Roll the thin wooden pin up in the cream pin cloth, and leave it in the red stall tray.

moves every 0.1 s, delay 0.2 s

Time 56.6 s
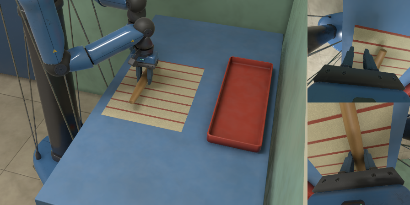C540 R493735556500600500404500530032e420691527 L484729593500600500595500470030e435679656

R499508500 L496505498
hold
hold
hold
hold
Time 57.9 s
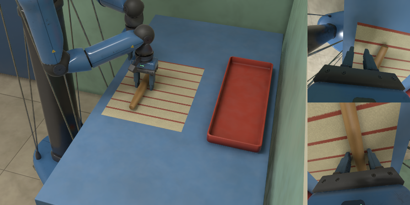C540 R493740556500600500404500530049e419691527 L482732592500600500595500470030e437679658

R500486500 L499508498
R499473498500500500490 L499515497
R491470492500500500480 L499517497
R480475485 L499515498
R469486477 L499513499500500499500
R462498472 L500510500
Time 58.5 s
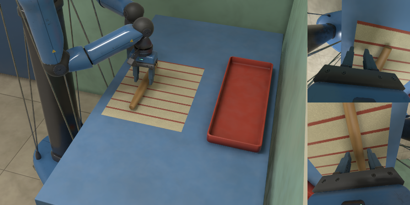C540 R490730554500600500404500530037e416691525 L482738591500600500595500470030e439679658

R459505470 L500506500
R461509471
R469517474
R477524479
R486522487
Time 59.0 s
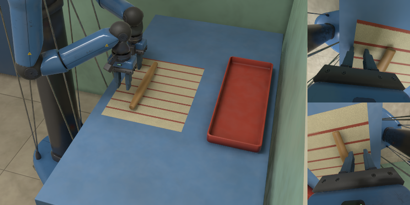C540 R470731539500600500404500530030e392688519 L482740591501600500595500470030e439679658

R493516494
R498513498
R500511499
R501506500
R500506500
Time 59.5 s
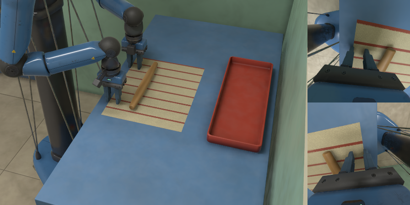C540 R464740534500600500404500530029e386687519 L482740591500600500595500470030e439679658

hold
hold
R499505500500500500490 L499504501500500500490
R499503500500500501490 L498503501500500500490
R498503501500500501490 L498502501500500500490
L498502501
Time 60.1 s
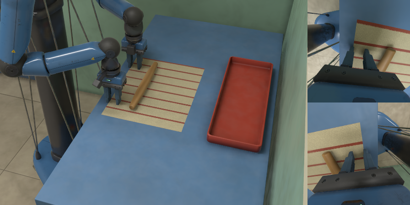C540 R464740534500600500404500530029e386687519 L482740591501600500595499470030e439679659

R497502501500500500490 L497502501500500500490
R497502500500500501490 L498502501500500500490
R498502500500500501495 L498502501501500501492
R498502501 L498502501501500501495
R497502501 L498501502500500500500
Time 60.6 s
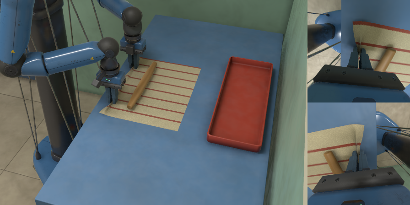C540 R463740534500600500404500529003e385686519 L481740591501600500595499470008e440679659

R497501500 L498501502
R498498500 L499498501
R500494500 L501494500
R503490500 L503490499
R504490499 L503489499
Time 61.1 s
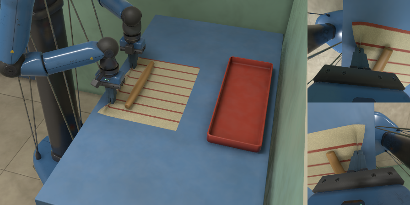C540 R462740534500600500404500529002e384686518 L480740592500600500595500470002e440678660

R502494499
R501498500 L501498500
hold
hold
hold
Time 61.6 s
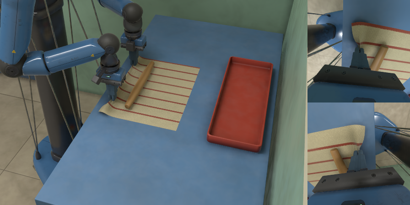C540 R464736534500600500404500529002e386687519 L481736591500600500595500470002e439679659

hold
R506489498 L506489498
R514478495 L513478495
R522478493 L522478493
R528484491 L528484491
R532491490 L532491490
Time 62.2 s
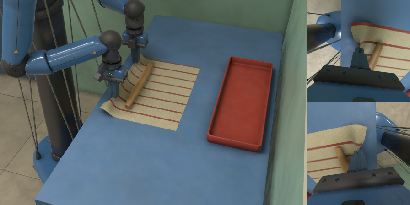C540 R468730533500600500404500530002e392689521 L485730590500600500595500470002e439682652

R533498490 L533499490
R529507491 L529507491
R523514493 L523513492
R514516496 L514516495
R506516498500500499512 L506516498500500500512
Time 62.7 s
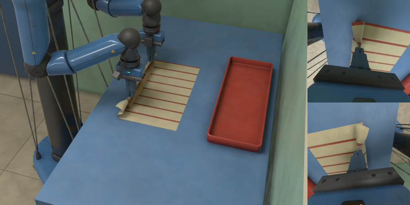C540 R484729528499600500404499530002e408691524 L502729585500600500595500470002e445688637

R501510499 L502510500
hold
hold
hold
hold
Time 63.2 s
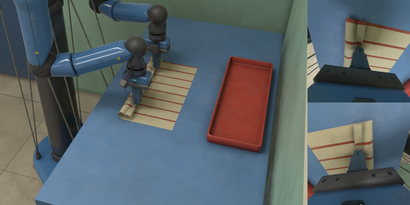C540 R487734527500600500404500529014e408691524 L505734584500600500595500470002e445688636

R500500500
hold
hold
hold
R500498500 L500498500
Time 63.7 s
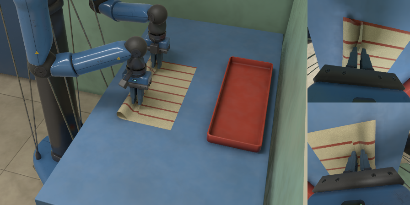C540 R487735527500600500404500529014e408691524 L505734584500600500595500470014e445688636

R501489499 L501487498500499500500
R503479497500500500540 L500477496500497500528
R502476486500500498540 L492481490500492500500
R501477473499500496540 L484491484500486500500
R498483465499500496540 L480497481500483500500
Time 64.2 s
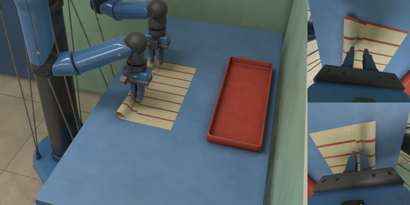C540 R488727524501600500404501529014e410691524 L504727582500600500597500476042e447688635

R496490463499500497540 L479500481500483500500
R497495468499500498540 L478502481500483500500
R498497477499500499540 L479502481500483500500
R499498489499500499540 L480501482500482501500
R500499497 L480501482499482501500
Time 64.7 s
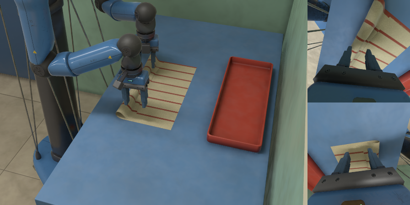C540 R486722507506600499405506529054e410691525 L492727571501600501600499508042e453689638

L479501481499483500500
L479501482500484500500
L484501486500487501500
L489501489499490501500
L494501494500494500500
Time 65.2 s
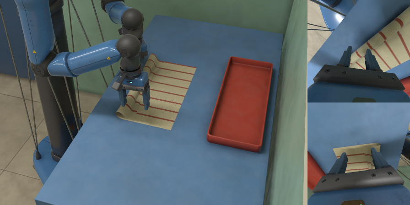C540 R486721506507600498405507529087e410691525 L481728562500600501593499538042e459690635

hold
hold
L500499501
L500501500
L500508500
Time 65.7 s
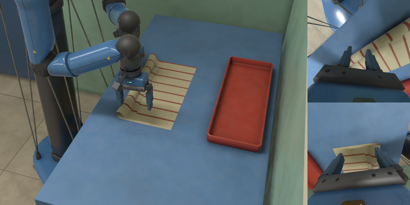C540 R486721506507600498405507529094e410691525 L480728560500600501590499543042e459690634

L502515500499500501500
L518512495
R500500500 L535505489
L544503486
L545503486
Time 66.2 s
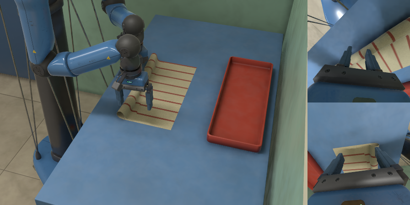C540 R486721506507600498405507529094e410691525 L488732558500600500590500543042e459690631

L545503486
L544501487
L537497489
L527492492
L505488498
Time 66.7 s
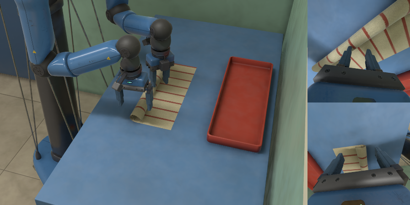C540 R486722506507600498405507529094e410691525 L511732551499600500590501543042e467691615

L484489505
L471494510
L466498511
L462500512
L464503511
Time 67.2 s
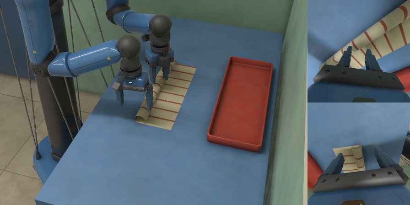C540 R486721506507600498405507529094e410691525 L503728553500600500590500543042e464691619

L479509507
L498514501
L520511493
L538504487
L545501486
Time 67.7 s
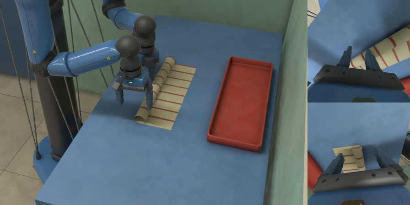C540 R486721506507600498405507529094e410691525 L497732555500600500590500543042e461691624

L545503486
L545502486
L543501487
L536497489
L527492492
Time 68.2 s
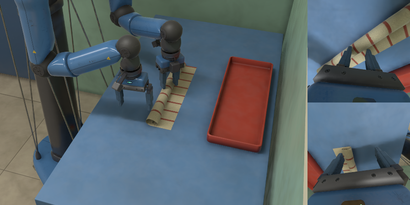C540 R486722506507600498405507529094e410691525 L521732547499600500590501543042e472690609

L507489498
L486490505
L473494509
L467497510
L464500511
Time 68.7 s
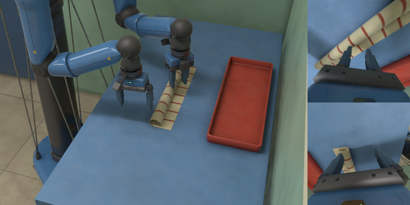C540 R486722506507600499405507529094e410691525 L521728548500600500590500543042e473690608

L466502511
L479502507
hold
hold
hold
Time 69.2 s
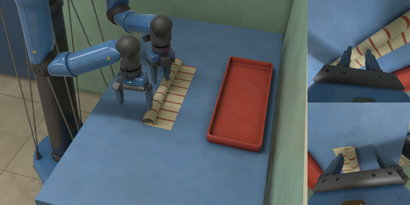C540 R486721506507600498405507529094e410691525 L508728552500600500590500543042e466691616

hold
L499499500
hold
L498500501
L494500502
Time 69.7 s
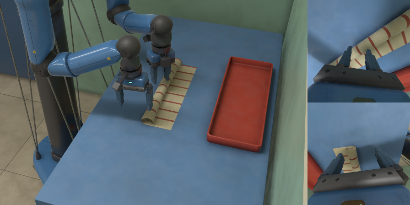C540 R486721506507600498405507529094e410691525 L508728552500600500590500543042e466691616

L489500503
L485500505
L486502505
L494509502
L507514497
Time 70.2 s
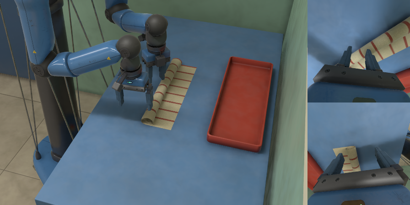C540 R486721506507600498405507529094e410691525 L502729553500600500590500543042e463691620

L525509491
L539503487
L545503486
L545503486
L544502486
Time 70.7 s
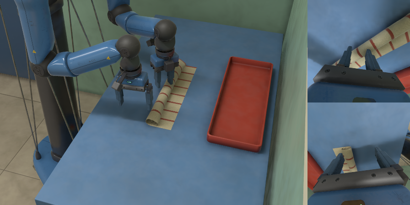C540 R486721506507600498405507529094e410691525 L516732549500600500590500543042e470690611

L542501488
L536497490501500499500
L524492493
L501489499
L482489505
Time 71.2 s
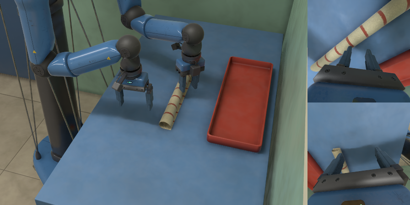C540 R486722506507600498405507529094e410691525 L536731543499600500590500543042e483687600

L471494509
L467499511
L464501512
L468502511
L482501506
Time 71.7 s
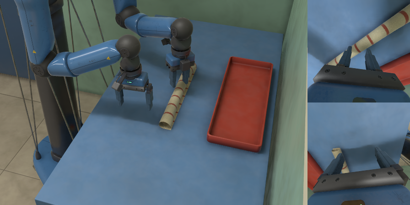C540 R486721506507600498405507529094e410691525 L521728547500600500590500543042e473690608

hold
L500500500
hold
L502502499
L509509497
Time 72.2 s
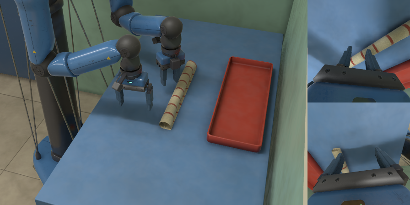C540 R486722506507600498405507529094e410691525 L517728549500600500590500543042e470690610

L518514495
L526510492
L532503489
L534502489
L534501489
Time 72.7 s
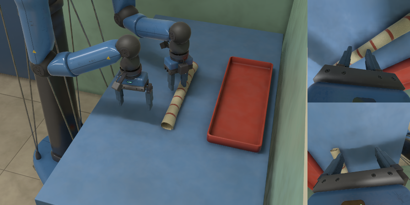C540 R486721506507600498405507529094e410691525 L528732545500600500590500543042e477689605

L530496490
L523493493500503500522
L511490497499510500500
L499491500499516500500
L494495502500519499500
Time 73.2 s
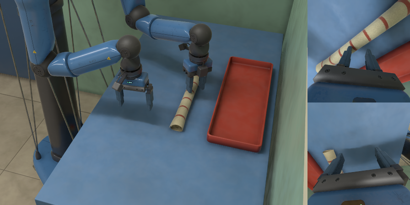C540 R486722506507600498405507529094e410691525 L541729541499600500593501536046e486685597

L493498502500520499500
L492499502500519500500
L492500502500519500500
L492500503500519500500
L492500503500519500500
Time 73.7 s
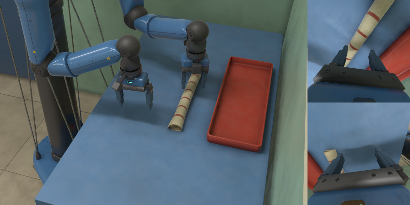C540 R486721506507600498405507529094e410691525 L538728542500600500600500500064e484686599

L491501503500519500500
L491501503500517500500
L495501501500509500500
hold
hold
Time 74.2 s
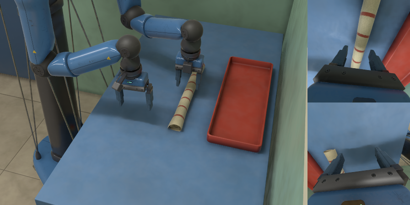C540 R486721506507600498405507529094e410691525 L533728543500600500595500470064e481687601

L502507500500500500500
L504514500500501500500
L503517500
L501518500
L500517500
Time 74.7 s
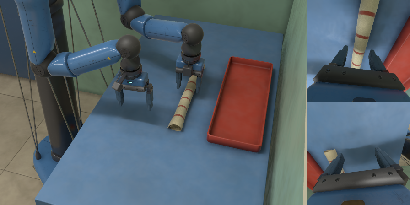C540 R486721506507600498405507529094e410691525 L535734543500600500595500469064e481687601

L500514500500500500500
L500508500
hold
hold
L500499500500500500460
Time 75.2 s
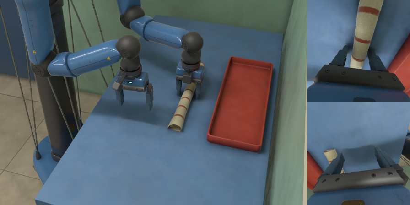C540 R486721506507600498405507529094e410691525 L535740543500600500595500469064e481688602

L499499500500500500460
L500499500500500500460
L500500500
L500500500500500500460
L500500500500500500460
L500500500500500500490
L500500500500500500490
L500500500500500500490
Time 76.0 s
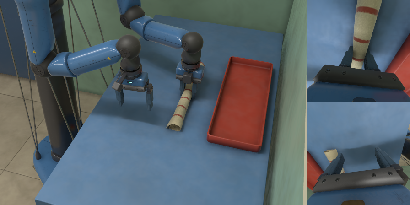C540 R486721506507600498405507529094e410691525 L535740543500600500595500469035e481688602

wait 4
L499485500
L500470500
L506460499
L513458498
L528471495
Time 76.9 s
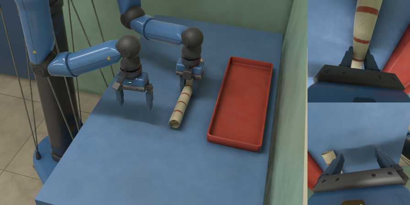C540 R486722506507600498405507529094e410691525 L535731543500600500595500469035e482687600

L543489492
L550499491
L551502491
L551502492
L550501492
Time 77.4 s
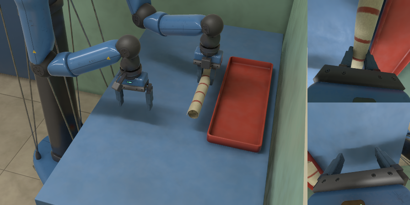C540 R486722506507600498405507529094e410691525 L555722540499600500595501469035e499678590

L550501491
L549502491
L540501493
L529501495
L515500497500499499500
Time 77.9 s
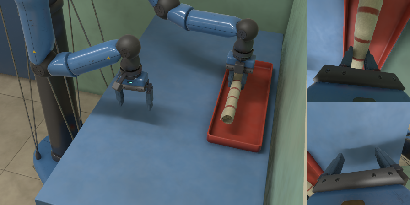C540 R486721506507600498405507529094e410691525 L582723535499600500595501469035e519660581

hold
hold
hold
hold
hold
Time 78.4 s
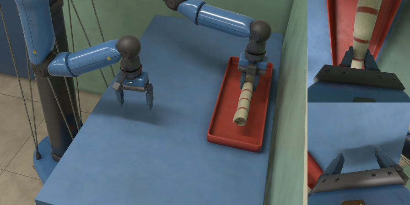C540 R486721506507600498405507529094e410691525 L588723534500600500595500470035e522656579

hold
L500499500
hold
hold
L500509500
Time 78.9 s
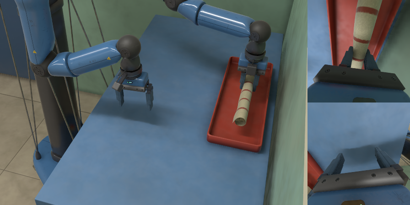C540 R486722506507600498405507529094e410691525 L588723534500600500595500470035e522656579

L499519501
L495522502
L491520503
L488519504
L488515504
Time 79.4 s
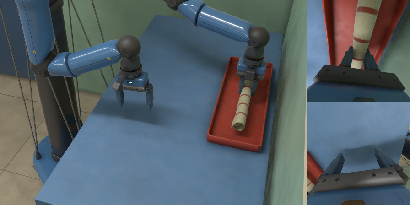C540 R486722506507600498405507529094e410691525 L586731535500600500595500470035e522657579

L489511503
L491507503
L495503502
hold
L499500500
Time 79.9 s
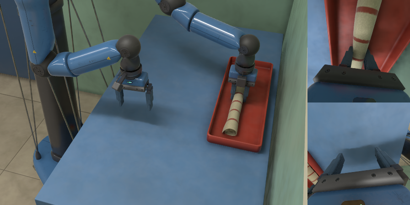C540 R486722506507600498405507529094e410691525 L581738537500600500595500470035e517663582

hold
hold
hold
L500500500500500500521
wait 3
L500497500
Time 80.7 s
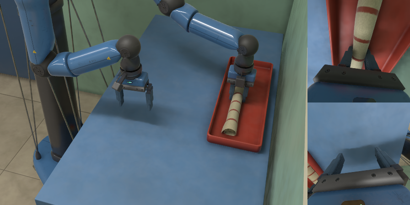C540 R486722506507600498405507529094e410691525 L581738537500600500595500470052e517663582

L500487500
L499475500500500500538
L496463501
L490458503
L479463507
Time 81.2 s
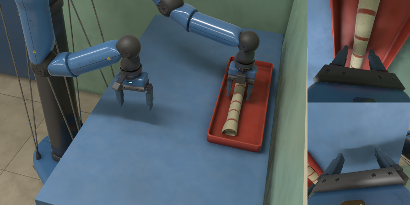C540 R486722506507600498405507529094e410691525 L581733536500600500595500470070e516664582

L469471510
L471479510
L478486508
L488493504
hold
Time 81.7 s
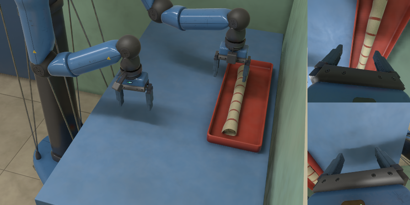C540 R486721506507600498405507529094e410691525 L568714541501600500595499470094e506674588

hold
hold
hold
hold
hold
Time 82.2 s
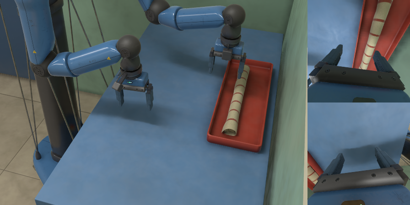C540 R486722506507600498405507529094e410691525 L567713541500600500595500470094e505674588

hold
L500500500
hold
hold
hold
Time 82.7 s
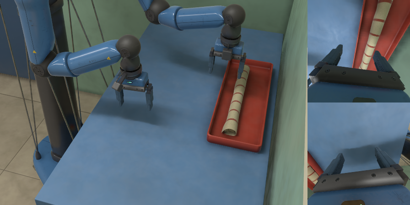C540 R486722506507600498405507529094e410691525 L566713541500600500595500470094e505674588

hold
hold
hold
hold
hold
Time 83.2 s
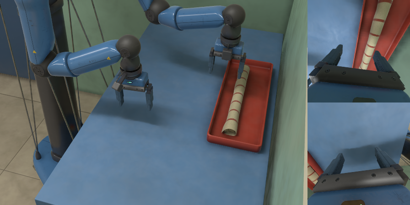C540 R486721506507600498405507529094e410691525 L566713541500600500595500470094e505674588

done
